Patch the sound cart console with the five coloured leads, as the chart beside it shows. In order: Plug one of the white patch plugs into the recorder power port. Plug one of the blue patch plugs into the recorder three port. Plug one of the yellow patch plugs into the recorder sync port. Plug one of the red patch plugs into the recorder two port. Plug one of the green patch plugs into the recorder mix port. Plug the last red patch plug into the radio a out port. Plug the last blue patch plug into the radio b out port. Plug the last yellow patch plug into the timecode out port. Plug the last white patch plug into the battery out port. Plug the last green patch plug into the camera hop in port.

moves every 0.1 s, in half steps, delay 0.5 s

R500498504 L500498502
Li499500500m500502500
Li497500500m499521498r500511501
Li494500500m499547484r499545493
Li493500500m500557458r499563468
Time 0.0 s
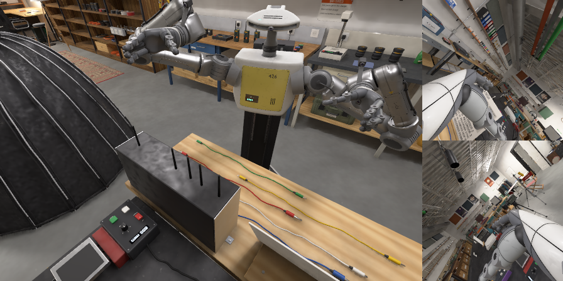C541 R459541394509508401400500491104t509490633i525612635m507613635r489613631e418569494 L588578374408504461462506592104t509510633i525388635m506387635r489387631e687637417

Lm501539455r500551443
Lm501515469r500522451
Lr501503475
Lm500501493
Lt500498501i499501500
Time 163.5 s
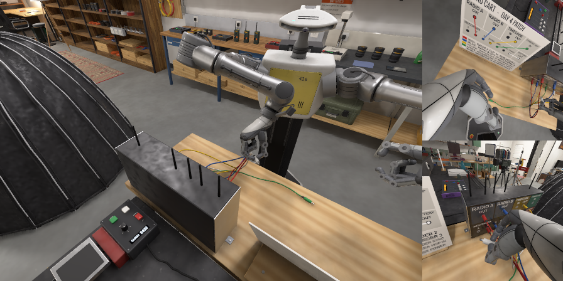C541 R530631383511590457401508491000t518540622i519561623m507548568r489547560e477555445 L604601346446548569513424564013t516470622i518428624m506454580r489457571e696589381

R403500560502520496500t502515493e449508598
R405498560502518496500t502516494e455510602
R405498560500518496500t502516494e461514604
R403500560500520496500e469518603
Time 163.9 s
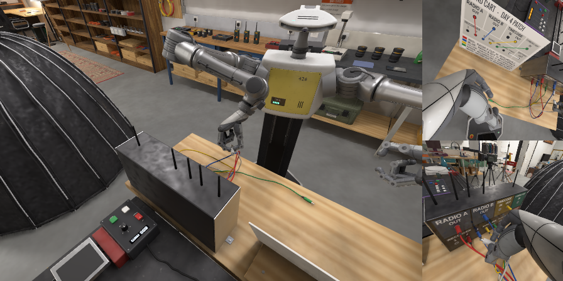C541 R510631395509590456401512504000t518540622i522560623m507548568r489547560e462557463 L604601346446548569513424564013t516470622i518428624m506454580r489457571e696589382

R405500560500520496500e475518603
R407502558502518496500
R411508560502518496500
R417522558500518496500
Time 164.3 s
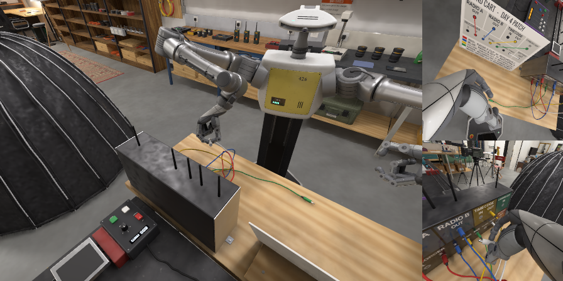C541 R490631407506589456403515517000t518540622i524560623m507548568r489547560e453559485 L604601346446549569513424564013t516470622i518428624m506454580r489457571e696589381

R427536555500518496500
R440556545500518496500t504516493
R452574532500520496500
R463586512500520496500
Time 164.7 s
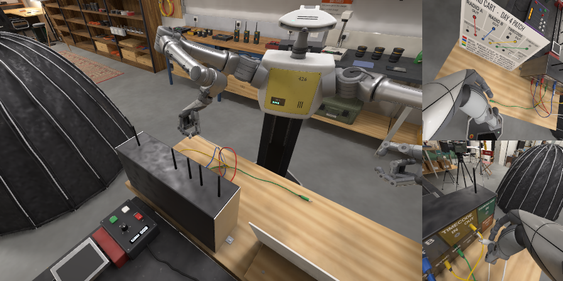C541 R470632419503589455406518530000t518540622i524560623m507548568r489547560e449563507 L604601346446549569513424564013t516470622i518428624m506454580r489457571e696589381

R470590495500518496500t504516493e490516452
R473584483500516498500t505516493
R477572475500514498500t505516492i498486493
R479556473500512498500t505516492
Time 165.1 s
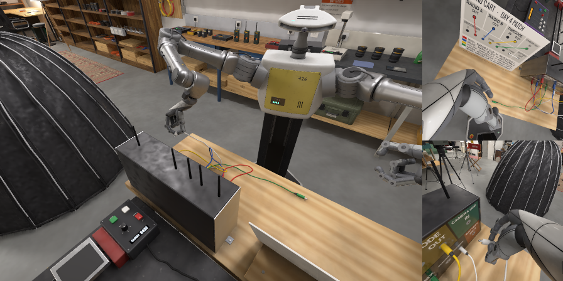C541 R456641429501589455412522541000t518540622i524560623m507548568r489547560e448568517 L604601347446549569513424564013t516470622i518428624m506454580r489457571e696589381

R481540473500510498500t505516492i499486493
R481528477500510498500t505516493i501487493
R485522479500508498500t505516493
R489514485t505516493
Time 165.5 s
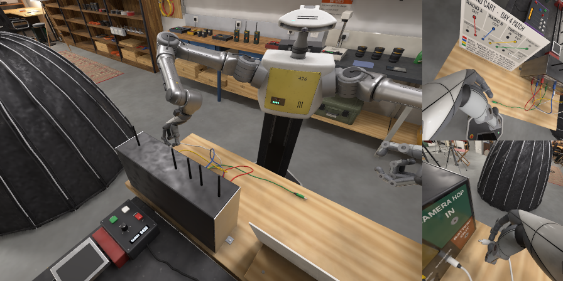C541 R449659427498589455418524552000t518540622i524560623m507548568r489547560e446572507 L604601346446549569513424564013t516470622i518428624m506454580r489457571e696589381

R494508494500502500500t505516493
R498502498t505516493
Rt505516493
Rt505516493
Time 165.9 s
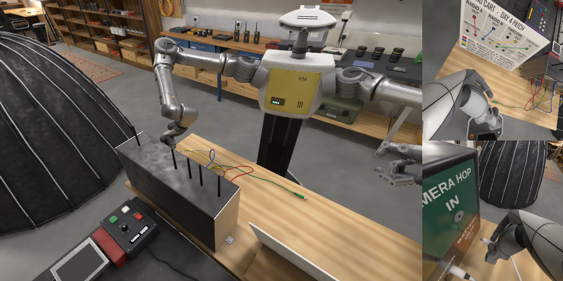C541 R444668422496590456423525558000t518540622i519561623m507548568r489547560e445576499 L604601346446549569513424564013t516470622i518428624m506454580r489457571e696589381

Rt505516493
Rt505515493
Rt505515493
Rt505516493
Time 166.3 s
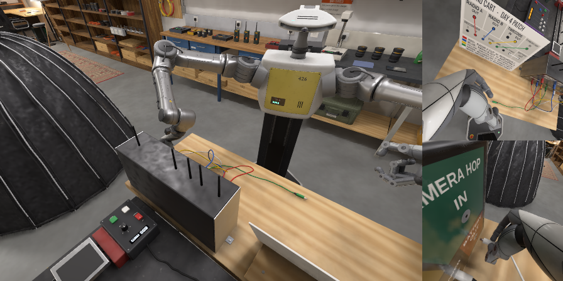C541 R443670420496590456424525559000t518540622i519561623m507548568r489547560e445576498 L604601346446549569513424564013t516470622i518428624m506454580r489457571e696589381

Rt505516493
Rt505515493
Rt505515493
Rt505515493
Rt505515493
Rt505515493
Rt505515493
Rt505515493
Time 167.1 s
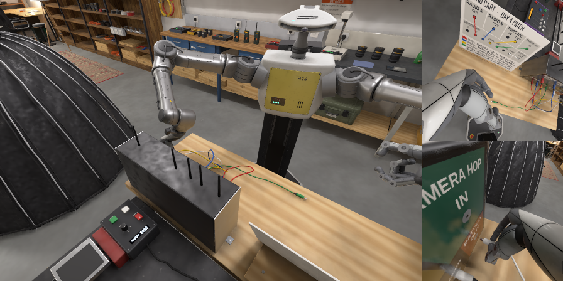C541 R443670420496590456424525559000t518540622i519561623m507548568r489547560e445576498 L604601346446549569513424564013t516470622i518428624m506454580r489457571e696589381

Rt505515493
R500498500t505515493
R498498498t505515493
R496498496t505515493
R494498496t505515494
R494498498t505515494
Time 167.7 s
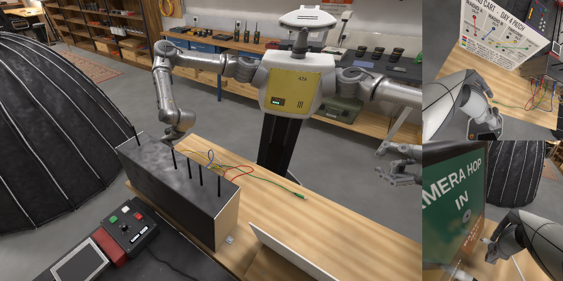C541 R443670420496590456424525559000t518540622i519561623m507548568r489547560e445576498 L604601346446549569513424564013t516470622i518428624m506454580r489457571e696589381

R494498498t505515494
R496498496t505515493
R496498494t505515493
Rt505515493
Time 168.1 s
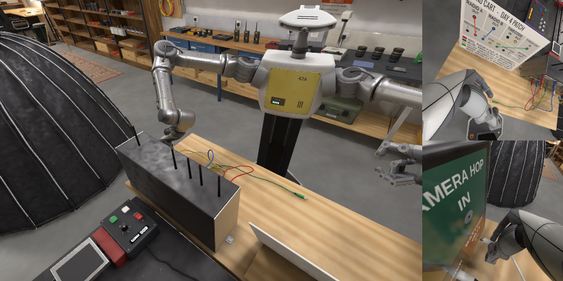C541 R443670419496590456424525559000t518540621i519561623m507548568r489547560e445576497 L604601346446549569513424564013t516470622i518428624m506454580r489457571e696589381

Rt505515493
R500498500t505515493
Rt505515493
Rt505515493
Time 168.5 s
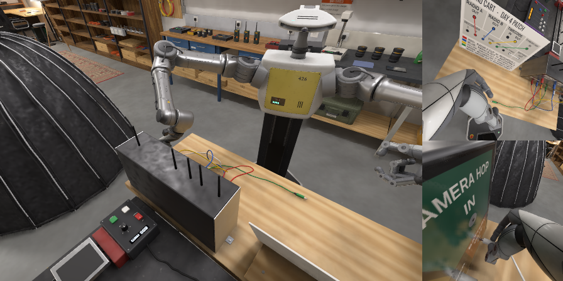C541 R441670418496590456424525559000t518540622i519561623m507548568r489547560e445577496 L604601346446549569513424564013t516470622i518428624m506454580r489457571e696589381

Rt505515494
Rt505515494
Rt505515493
Rt505515493
R498498500t505521490i504480489
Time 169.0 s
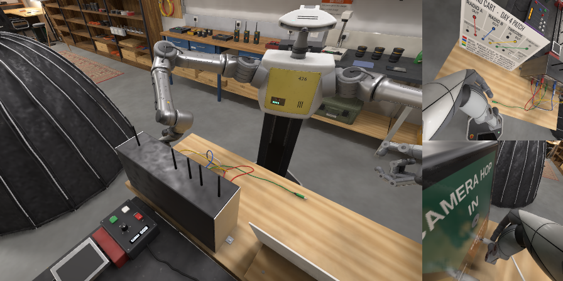C541 R441670418496590456424525559000t518540622i519561623m507548568r489547560e445577496 L604601346446549569513424564013t516470622i518428624m506454580r489457571e696589381

R496498496t505523489i504479488
R494498494t506524488i505478487
R492498490
R489498487
R487498485
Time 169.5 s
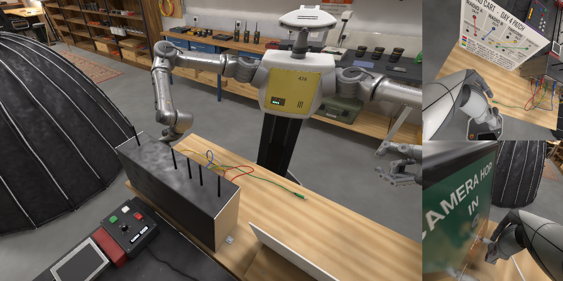C541 R441670418496590456424525559000t518540622i519561623m507548568r489547560e445577496 L604601346446549569513424564013t516470622i518428624m506454580r489457571e696589381

R489500485
hold
hold
R492498492498500500500t503524489i505477486
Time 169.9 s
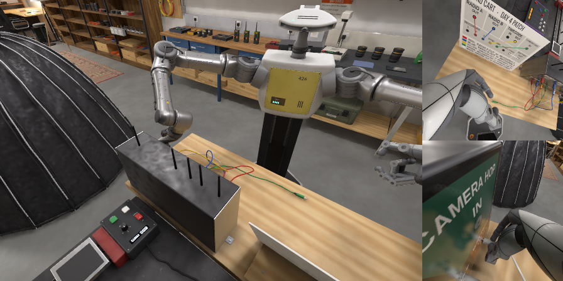C541 R440669417496590457424525560000t518540622i519561623m507548568r489547560e445577495 L604600347446549569513424564013t516470622i518428624m506454580r489457571e696589381

Rt503524489
Rt503524489
R494498494t503524489i505478486
R498498496t503524489
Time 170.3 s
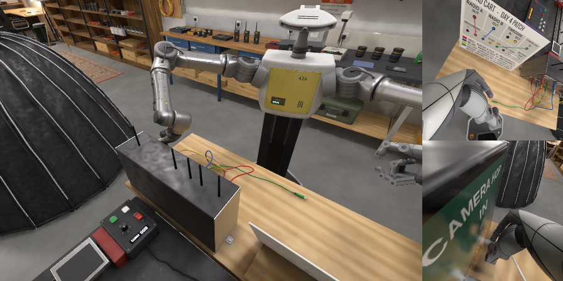C541 R440670416496590457424525560000t518540622i519560623m507548568r489547560e445577495 L604601347446549569513424564013t516470622i518428624m506454580r489457571e696589381

R500498500t503524489
R504498504t503524489
R504498504t503524489
R504498504t503524488
Rt503524488
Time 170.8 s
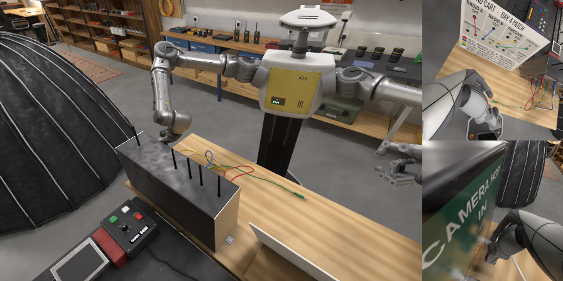C541 R440669416496590456424526559000t518540622i519560623m507548568r489547560e445577495 L604601346446549569513424564013t516470622i518428624m506454580r489457571e696589381

Rt503524488
Rt503524488
R502498502t501512495i502488494
Rt500501500i500499500
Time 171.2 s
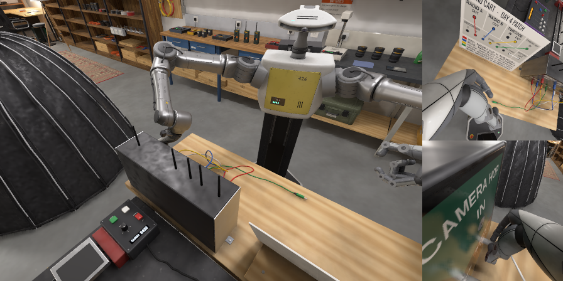C541 R440670416496590456424526559000t518540622i519560623m507548568r489547560e445577496 L604601346446549569513424564013t516470622i518428624m506454580r489457571e696589381

Rt500499500i500501500
hold
R500498502t500499499i500500499
R500496502i500500499
R502490506t499495499i499504499m500500501
R504482510t499492500i499509500m500499506r500498505
